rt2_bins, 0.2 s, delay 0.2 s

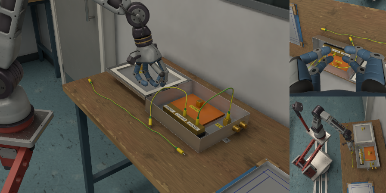R 333 -556 203, -10 -27 -96, 49 82 -29, 30, tips 18 -23 130, 18 23 131, -18 20 146, -18 -20 147. Base. Camera -618 -659 758, 84 12 -54, 15 -99 2

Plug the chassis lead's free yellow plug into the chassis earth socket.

0 131 144 119 119 154 134 194 128 128 128 128 128 128 128 128 128 128 128 128 128 128 128
